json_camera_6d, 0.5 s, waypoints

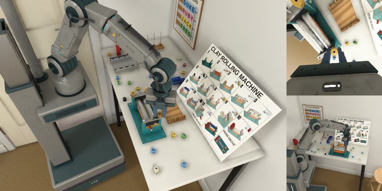R 68 74 872, 0 70 72, 99 11 -11, 23. Camera 796, 0 -70 -72
{"arm": {"position": [0.068, 0.074, 0.872], "rotation": [0.159, -0.707, 0.689, 0.987, 0.112, -0.114], "gripper": 0.023}}

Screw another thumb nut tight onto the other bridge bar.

{"arm": {"position": [0.068, 0.074, 0.872], "rotation": [0.951, -0.221, 0.214, 0.308, 0.679, -0.666], "gripper": 0.000}}
